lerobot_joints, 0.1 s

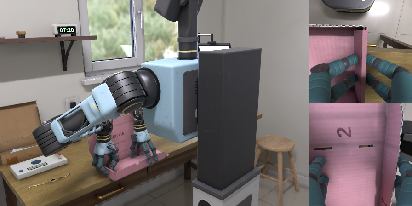R joints 56 30 -83 97 -114 86 66, 394 -84 22, -12 0 -99, -99 0 12, 112, tips 19 -66 131, 19 66 131, -19 67 131, -19 -66 131. L joints 52 36 -78 103 -122 85 157, 407 112 26, -1 -1 -100, -3 100 -1, 7, tips 19 13 128, 19 -10 128, -19 -11 128, -19 13 128. Torso joints 691. Base. Camera -535 673 584, 72 -65 -25, -67 -74 -3
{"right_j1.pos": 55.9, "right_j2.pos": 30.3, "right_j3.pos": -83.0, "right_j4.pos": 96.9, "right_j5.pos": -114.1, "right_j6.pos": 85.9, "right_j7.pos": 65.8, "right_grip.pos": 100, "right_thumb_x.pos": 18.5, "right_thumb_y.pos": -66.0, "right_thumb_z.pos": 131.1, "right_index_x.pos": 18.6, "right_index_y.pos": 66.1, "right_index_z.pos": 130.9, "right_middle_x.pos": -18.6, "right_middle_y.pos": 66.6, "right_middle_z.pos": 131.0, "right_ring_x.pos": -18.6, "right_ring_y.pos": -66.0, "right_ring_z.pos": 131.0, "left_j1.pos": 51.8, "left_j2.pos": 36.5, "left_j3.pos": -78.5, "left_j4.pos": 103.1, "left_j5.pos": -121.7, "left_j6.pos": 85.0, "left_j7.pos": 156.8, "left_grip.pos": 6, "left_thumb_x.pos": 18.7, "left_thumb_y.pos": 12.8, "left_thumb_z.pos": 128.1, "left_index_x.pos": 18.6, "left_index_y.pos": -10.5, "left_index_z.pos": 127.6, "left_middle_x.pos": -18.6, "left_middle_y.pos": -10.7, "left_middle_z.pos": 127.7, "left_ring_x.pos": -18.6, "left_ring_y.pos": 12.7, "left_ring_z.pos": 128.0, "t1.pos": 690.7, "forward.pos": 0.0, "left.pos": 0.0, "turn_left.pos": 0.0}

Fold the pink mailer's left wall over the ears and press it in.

{"right_j1.pos": 55.4, "right_j2.pos": 29.1, "right_j3.pos": -83.0, "right_j4.pos": 93.5, "right_j5.pos": -111.8, "right_j6.pos": 86.1, "right_j7.pos": 63.3, "right_grip.pos": 90, "right_thumb_x.pos": 18.4, "right_thumb_y.pos": -58.6, "right_thumb_z.pos": 133.5, "right_index_x.pos": 18.6, "right_index_y.pos": 65.6, "right_index_z.pos": 130.9, "right_middle_x.pos": -18.6, "right_middle_y.pos": 66.4, "right_middle_z.pos": 131.1, "right_ring_x.pos": -18.6, "right_ring_y.pos": -57.2, "right_ring_z.pos": 134.9, "left_j1.pos": 51.9, "left_j2.pos": 36.2, "left_j3.pos": -78.5, "left_j4.pos": 102.7, "left_j5.pos": -121.6, "left_j6.pos": 85.0, "left_j7.pos": 156.6, "left_grip.pos": 0, "left_thumb_x.pos": 18.5, "left_thumb_y.pos": 2.0, "left_thumb_z.pos": 123.3, "left_index_x.pos": 18.6, "left_index_y.pos": 6.9, "left_index_z.pos": 118.9, "left_middle_x.pos": -18.6, "left_middle_y.pos": 6.8, "left_middle_z.pos": 119.0, "left_ring_x.pos": -18.6, "left_ring_y.pos": -6.1, "left_ring_z.pos": 119.1, "t1.pos": 689.7, "forward.pos": 0.0, "left.pos": 0.1, "turn_left.pos": 0.0}
